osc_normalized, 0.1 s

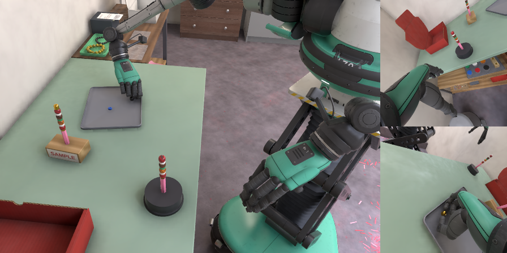R 332 -585 0, 0 0 -100, 19 98 0, 9, tips 17 30 106, 18 64 107, 6 43 74, -10 40 66, -22 39 60. L 437 52 147, 1 -1 -100, -86 51 -1, 96, tips 15 12 123, 21 -106 124, 4 -106 125, -13 -107 122, -28 -104 102. Camera 829 191 617, -55 -54 -64, -72 69 5

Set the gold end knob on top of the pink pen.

[0.000, 0.000, 0.000, 0.000, 0.000, 0.000, 0.85, 0.000, 0.016, 0.000, 0.000, -0.012, 0.000, 0.000, 0.000, 0.000, 0.000, 0.000, 0.000, 0.000, 0.000, 0.000, 0.000, 0.000, 0.000, 0.000, 0.000, 0.000, -1.00, 0.000, 0.000, 0.000, 0.000, 0.000, 0.000, 0.000, 0.000, 0.000, 0.000, 0.000, 0.000, 0.000, 0.000, 0.000]
